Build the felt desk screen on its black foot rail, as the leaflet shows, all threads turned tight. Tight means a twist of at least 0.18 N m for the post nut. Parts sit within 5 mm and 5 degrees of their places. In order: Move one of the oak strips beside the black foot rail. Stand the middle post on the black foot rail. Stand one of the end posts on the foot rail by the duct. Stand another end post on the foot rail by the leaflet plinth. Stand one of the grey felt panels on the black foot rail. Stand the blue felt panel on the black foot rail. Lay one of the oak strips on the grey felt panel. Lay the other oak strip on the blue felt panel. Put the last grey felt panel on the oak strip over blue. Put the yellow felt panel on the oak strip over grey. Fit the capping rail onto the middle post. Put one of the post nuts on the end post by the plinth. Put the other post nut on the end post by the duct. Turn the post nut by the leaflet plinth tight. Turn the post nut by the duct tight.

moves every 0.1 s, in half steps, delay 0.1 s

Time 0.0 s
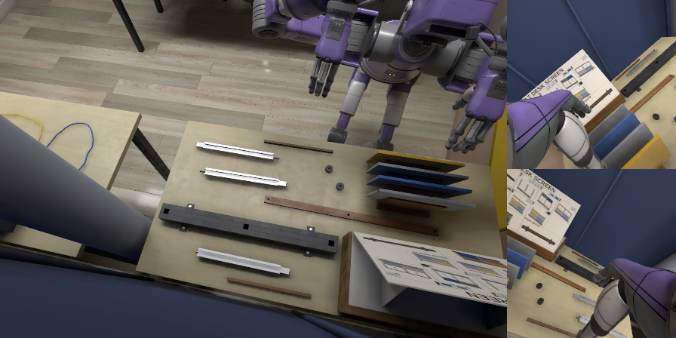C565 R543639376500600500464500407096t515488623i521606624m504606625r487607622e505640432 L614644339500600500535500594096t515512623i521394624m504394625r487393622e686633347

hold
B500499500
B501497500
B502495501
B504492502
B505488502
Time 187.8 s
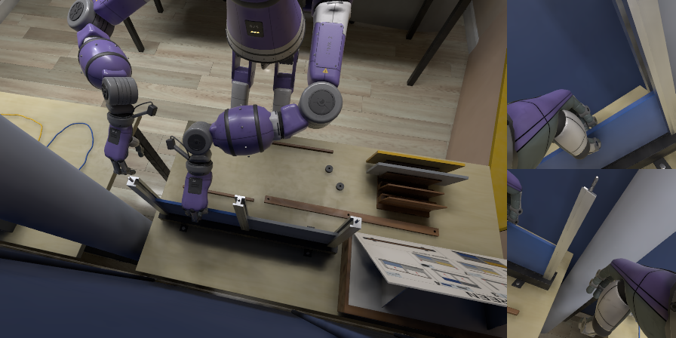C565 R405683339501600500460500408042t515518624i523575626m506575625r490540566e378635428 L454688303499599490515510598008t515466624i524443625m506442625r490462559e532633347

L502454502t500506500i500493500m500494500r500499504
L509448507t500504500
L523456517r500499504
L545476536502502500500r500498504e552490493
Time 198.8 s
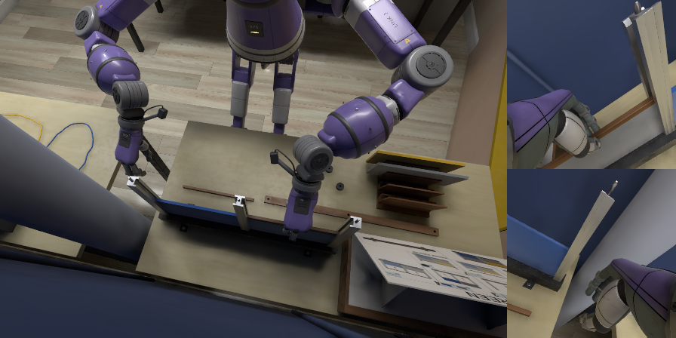C565 R413687337501600500462500407027t515527624i523570626m506567625r490540566e381640424 L517681290499600498519503598007t515465624i524443625m506443625r490462559e585619355

R596538481500490500500t501507498i500495498m500494498r500500499 L500494500t500503500i500497500m500497500
R596540481500490500500t500501500i500498500m500498500r500500501e552542454 L500478500t500503500i500495500m500496500r500499502
R596542481500490500500t501506499i500495499m500497499r501500500e556538456 L504460501500498500500t500503500m500496500r500499504
R594540481500490500500t501511496i499492498m500495498r500501498e559536459 L516456512i500497500r500498506
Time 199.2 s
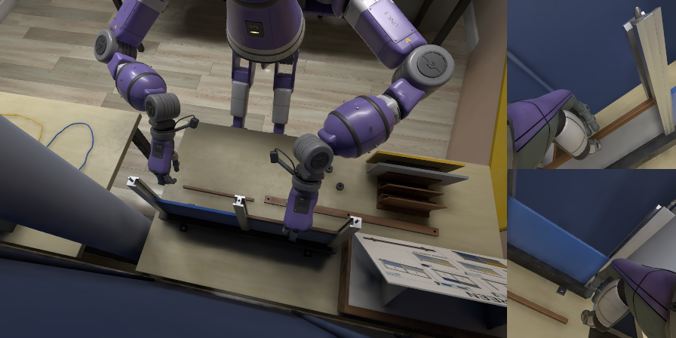C565 R434695333501600501469501405018t515531623i523564625m506563624r490540565e392651414 L517679290499600498519502598013t515468624i524440625m506440624r490462559e585618355

R595542483500490500500t500499500i500501500m500501500r500500501e561536463 L530464524500496500500i500498501m500498501
R589542484500490500500t499496501i500503501m500502501r500500501e560532467 L552474537502494500500r500499503
R579542485498492498500t499492503e555526474 L569482549502494500500t500501500
R553540489498494498500 L582488551502494500500r500500501
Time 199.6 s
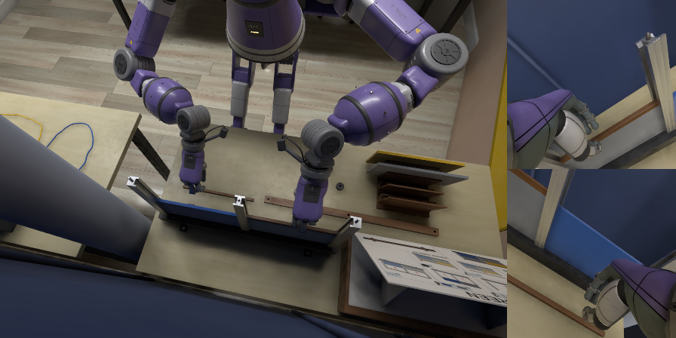C565 R453704329500600501476501403015t515533623i523563625m506563624r490540566e405658406 L523671295500600498516502599018t515470624i524436626m506436625r490460565e592614360

R530538496500496500500 L589492548502492500500
R512524498500496500500 L594494537502490500500
L594496525502490500500
L597500515502490500500
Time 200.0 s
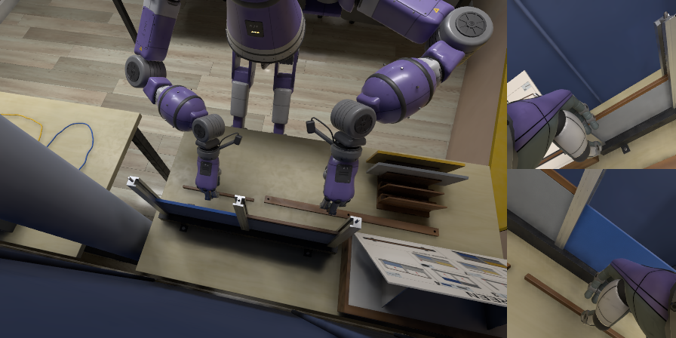C565 R461711327501600501480501402020t515529625i523564625m506564625r490540566e411661404 L542669305500600498510502599019t515470624i524436626m506436625r490460566e606610374

L600504508502490500500
L596506497502490500500
L591506487502490500500
L568506484
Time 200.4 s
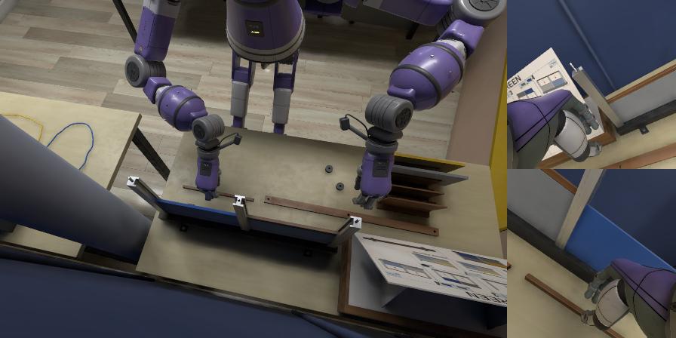C565 R461711327501600500480500402020t515529625i523564625m506564625r490540566e411661404 L562670307500600499503501600019t515470624i524436626m506436625r490460566e613606387

L549504487500496498500
L525502494500496498500
L508500499
hold
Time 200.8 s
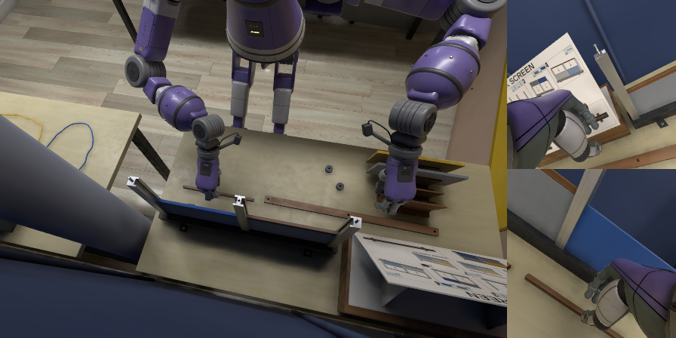C565 R461711327501600500480500402020t515529625i523564625m506564625r490540566e411661404 L573671304500600500499500600019t515470624i524436626m506436625r490460566e615605390

hold
R500520500500502502500
R500540500500504502500
R502546500
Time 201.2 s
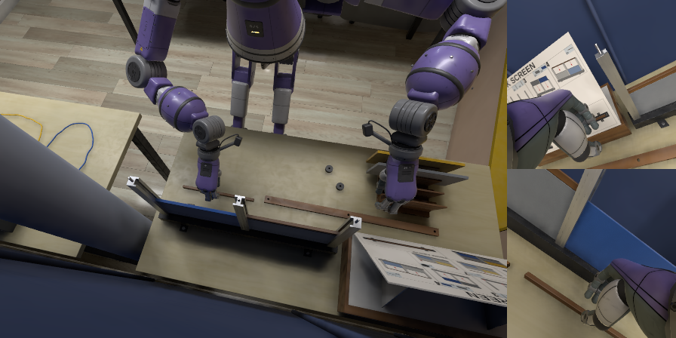C565 R461714327500600500479500402020t515529625i523564625m506564625r490540566e411661405 L574671304500600500499500600019t515470624i524436626m506436625r490460566e615605390

R502536498
R500522500
hold
hold
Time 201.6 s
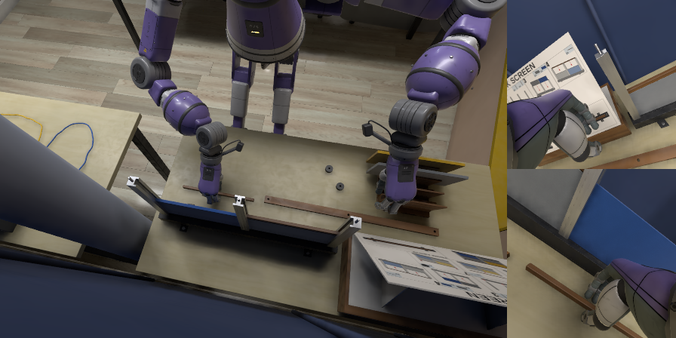C565 R461720327500600500478500402020t515529624i523564625m506564625r490540566e414663406 L574671304500600500499500600019t515470624i524436626m506436625r490460566e615605390

Rt500504500i500497500m500498500
Rt500506500i500495500m500496500
Rm500495500
Rt501507500i500495500m500495500
Rt501504499i500498500m500498500
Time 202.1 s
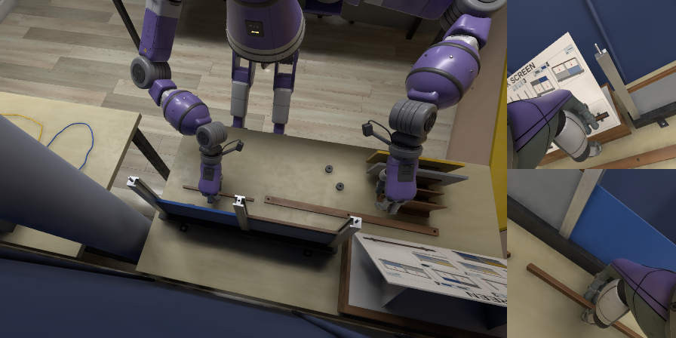C565 R461720327500600500478500402014t514532625i523560626m506561625r490540566e414663406 L574671304500600500499500600019t515470624i524436626m506436625r490460566e615605390

Rt502516495i499493498m500494498r500500499
R498500498t503528489i498487495m499489495r500500497
R500486500t503527489i498487495m499488494
R500466500t502519493i498489496m499490496r500500497
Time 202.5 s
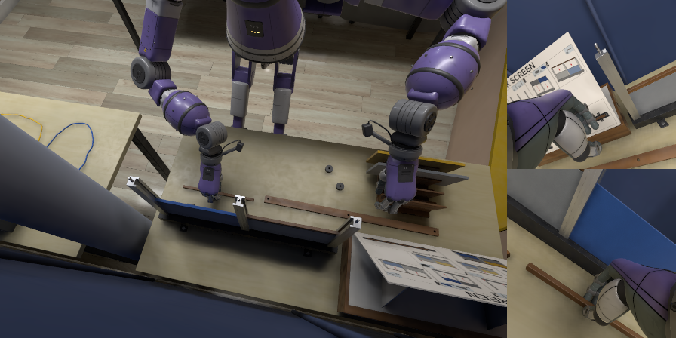C565 R461720327500600501478501402004t515538624i523557625m506557625r490540565e414663406 L574671304500600500499500600019t515470624i524436626m506436625r490460566e615605390

R500438498t502517493m500491496r500500497
R497418494t502515494i498491496m500492496e481476480
R496404486t502513495i499493497m500493496r500500497e482470470
R495398480t501512496m499494497r500500497e487468465
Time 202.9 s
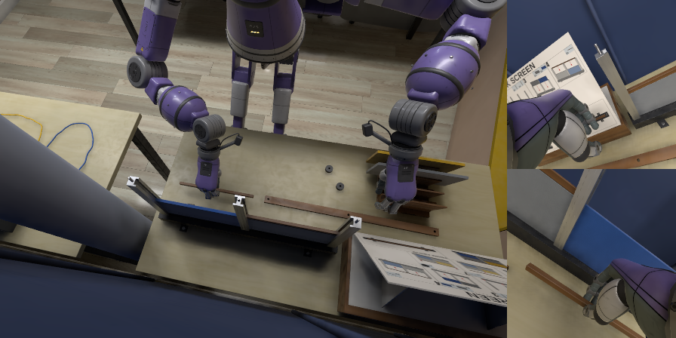C565 R461709327500600500478500402004t515538624i523557625m507557625r490540561e411661404 L574671304500600500499500600019t515470624i524436626m506436625r490460566e615605390

R493396477t501512496e491466461
R492398475t501513496r500501497
R492396473500498500500
R492396473
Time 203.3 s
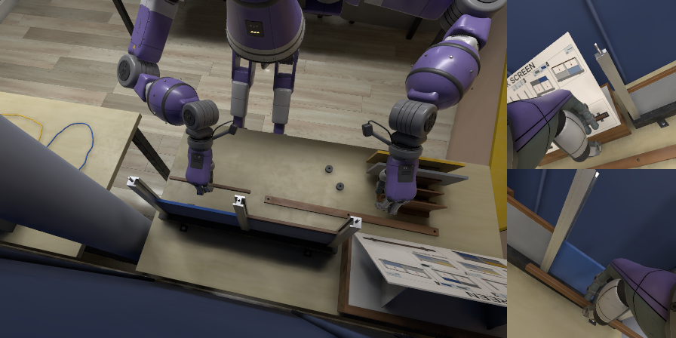C565 R459687322500600500478500402005t515537624i524557625m506557625r490541558e409654396 L574671304500600500499500600019t515470624i524436626m506436625r490460566e615605390

R492398473r499501499
R492396475e502450453
R490396475e502444455
R491398477
